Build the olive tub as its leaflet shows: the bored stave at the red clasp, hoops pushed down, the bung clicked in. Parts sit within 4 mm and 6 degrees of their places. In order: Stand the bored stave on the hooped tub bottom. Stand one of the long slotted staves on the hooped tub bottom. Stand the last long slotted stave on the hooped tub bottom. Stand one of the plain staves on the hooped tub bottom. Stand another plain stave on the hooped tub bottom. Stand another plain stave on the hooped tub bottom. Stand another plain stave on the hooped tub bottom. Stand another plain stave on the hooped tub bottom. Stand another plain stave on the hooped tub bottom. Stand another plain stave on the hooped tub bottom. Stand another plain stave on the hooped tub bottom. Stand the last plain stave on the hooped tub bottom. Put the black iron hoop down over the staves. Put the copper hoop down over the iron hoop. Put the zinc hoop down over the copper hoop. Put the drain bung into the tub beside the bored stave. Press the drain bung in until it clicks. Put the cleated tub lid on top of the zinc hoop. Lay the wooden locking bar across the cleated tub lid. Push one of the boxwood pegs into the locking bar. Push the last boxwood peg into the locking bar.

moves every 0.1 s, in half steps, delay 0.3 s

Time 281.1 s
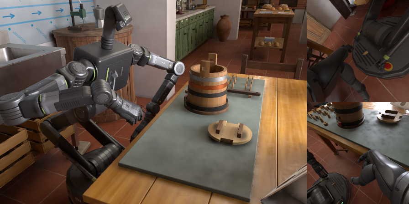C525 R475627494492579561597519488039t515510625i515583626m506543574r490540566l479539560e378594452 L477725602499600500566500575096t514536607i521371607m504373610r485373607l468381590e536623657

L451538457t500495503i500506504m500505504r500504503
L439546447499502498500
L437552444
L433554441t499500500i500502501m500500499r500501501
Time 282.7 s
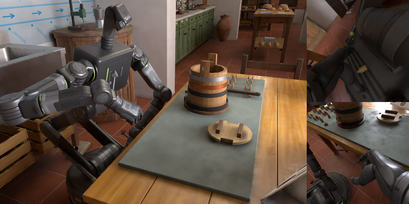C525 R475626494492579561597519488039t515510625i515583626m506543574r490540566l479539560e378594452 L450756577500600500568500573096t515527614i521380615m504378616r488378612l472383593e513658632

hold
L501500502
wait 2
L499498503
hold
L499500503
L500510500
L500520500
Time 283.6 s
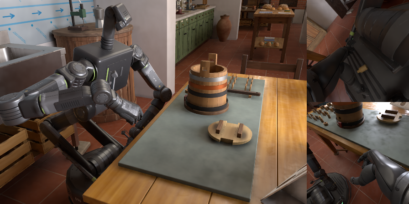C525 R475626493492579561597519488039t515510625i515583626m506543574r490540566l479539560e378594452 L450756577500600500568500574096t515526614i521379615m504378616r488378612l472383593e513658632

L498524501
L499526503500498500500
L499526503
L499524503
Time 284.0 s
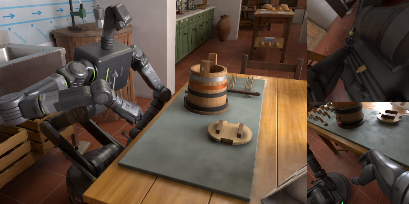C525 R475626494492579561597519488039t515510625i515583626m506543574r490540566l479539560e378594452 L450758577500600500568500574096t515526614i521379615m504378616r488378612l472383593e512659632

L500514500
hold
hold
hold
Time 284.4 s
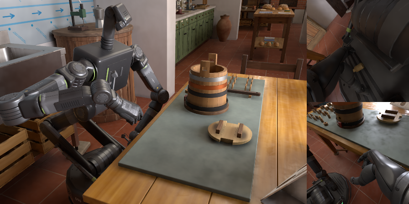C525 R475626494492579561597519488039t515510625i515583626m506543574r490540566l479539560e378594452 L450764578500600500567500574096t515526614i521379615m504378616r488378612l472383593e508661631

Lt500496503i500506504m500506504r500506504l500506505
Lt500489507i500512508m500511508r500512508l500511509
Lt500488507i500513508m500512508r500512508l500511508
Li500513507m500512506r500512506l500510506
Lt500496502i500514504m500513503r500513503l500510505
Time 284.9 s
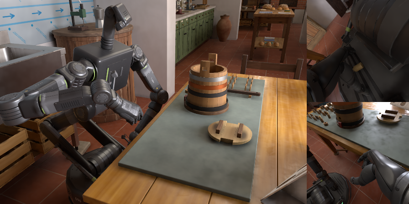C525 R475626494492579561597519488039t515510625i515583626m506543574r490540566l479539560e378594452 L450764578500600500567500574096t515525616i521382617m504381618r488381614l472387596e508661631

Lt500497502i500512502m500512501r500512501l500510505
Lt500493503i500510501m500511501r500512500l500511504
Lt500490502i500510500m500512500r500512500l500513502
Lt500489502i500512500m500512500r500512500l500511501
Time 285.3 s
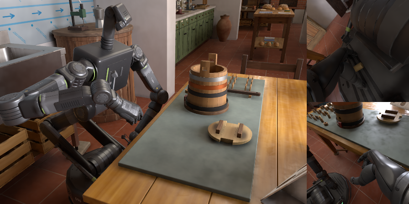C525 R475626494492579561597519488039t515510625i515583626m506543574r490540566l479539560e378594452 L450764578500600500567500574096t515514622i521396625m504395625r488395621l473402606e508661631

Lt500490501i500511500m500512500r500512500l500511500
Lt500489500i500511500m500512500r500512500l500510500
Lt500490500i500512500m500512500r500512500l500510500
Lt500491500i500512500m500512500r500512500l500510500
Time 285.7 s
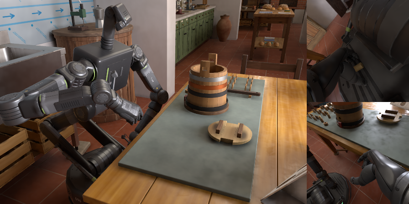C525 R475626494492579561597519488039t515510625i515583626m506543574r490540566l479539560e378594452 L450764578500600500567500574076t515503625i521413626m504411625r488412622l473419610e508661631

Lt500490500i500512500m500512500r500512500l500504500
Lt500490500i500512500m500512500r500512500l500505500
Lt500490500i500506500m500511500r500505500
Lt500489500i500506500m500505500r500504500
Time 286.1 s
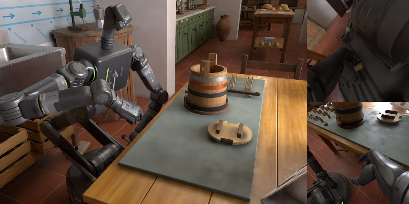C525 R475626494492579561597519488039t515510625i515583626m506543574r490540566l479539560e378594452 L450764578500600500567500574053t515493625i521426626m504424625r488425622l473430610e508661631

Lt500487500m500503500r500502500
Lt500486500
Lt501494499i500504499m500502500
Lt500494499i500501500m500501500
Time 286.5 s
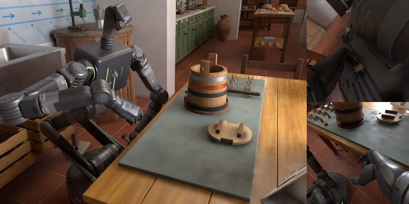C525 R475626494492579561597519488039t515510625i515583626m506543574r490540566l479539560e378594452 L450764578500600500567500574032t515482625i521435626m504436626r488435622l472435610e508661631

Lt500494499
Lt500493499i500499500
Lt500492499
hold
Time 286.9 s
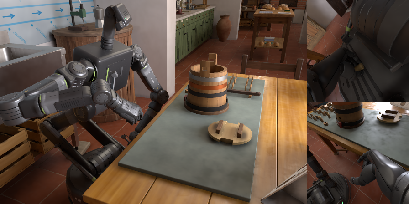C525 R475626494492579561597519488039t515510625i515583626m506543574r490540566l479539560e378594452 L450764578500600500567500574021t515474625i521439626m504438626r488437622l472435610e508661631

Lt500493499
Lt500493498
hold
Lt500493498i500501499m500501499
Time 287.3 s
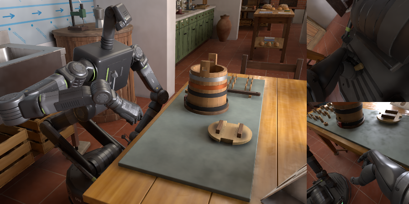C525 R475626494492579561597519488039t515510625i515583626m506543574r490540566l479539560e378594452 L450764578500600500567500574019t515471625i521437626m504437626r488437622l472435610e508661631

Lt500493499
hold
hold
Li499503500m499503499
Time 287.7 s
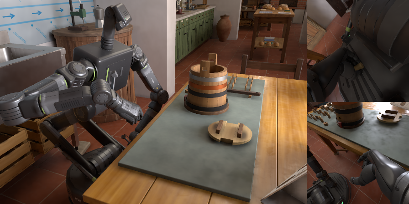C525 R475626494492579561597519488039t515510625i515583626m506543574r490540566l479539560e378594452 L450764578500600500567500574018t515470624i521437625m504437626r488437622l472435610e508661631

Lt501493498
hold
hold
Li500504499m501503499
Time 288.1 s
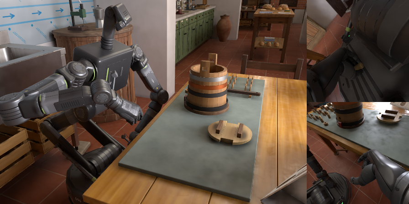C525 R475626494492579561597519488039t515510625i515583626m506543574r490540566l479539560e378594452 L450764578500600500567500574018t515469625i521436626m504436625r488437622l472435610e508661631

hold
Lt501492498m501504499
hold
hold
Lt500492498i501505499
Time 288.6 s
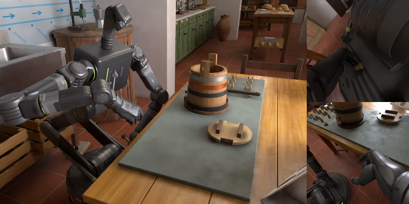C525 R475626494492579561597519488039t515510625i515583626m506543574r490540566l479539560e378594452 L450764578500600500567500574018t515469625i521437626m504437625r488437622l472435610e508661631

hold
hold
hold
Li499505498
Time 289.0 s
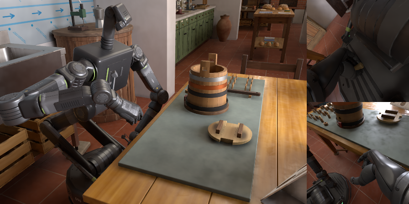C525 R475626494492579561597519488039t515510625i515583626m506543574r490540566l479539560e378594452 L450764578500600500567500574018t515469625i521437626m504437626r488437622l472435610e508661631

Lt500491498m500504498
hold
hold
Lm500504499
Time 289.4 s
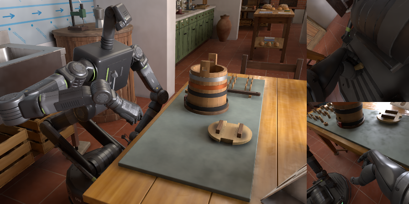C525 R475626494492579561597519488039t515510625i515583626m506543574r490540566l479539560e378594452 L450764578500600500567500574017t515469625i521437625m504437626r488437622l472435610e508661631

hold
hold
Li500505499
Lt500490497
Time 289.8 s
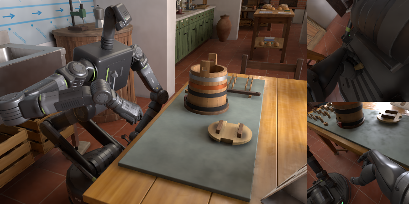C525 R475626494492579561597519488039t515510625i515583626m506543574r490540566l479539560e378594452 L450764578500600500567500574017t515469625i521437625m504437625r488437622l472435610e508661631

hold
hold
hold
Li499506498
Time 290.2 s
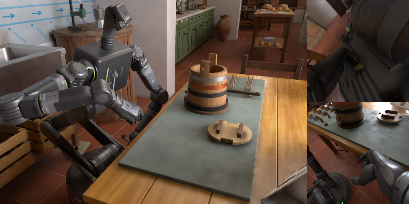C525 R475626494492579561597519488039t515510625i515583626m506543574r490540566l479539560e378594452 L450764578500600500567500574017t515469625i521437625m504437625r488437622l472435610e508661631

hold
Lm501505498
Lt500489497i500506499
hold
hold
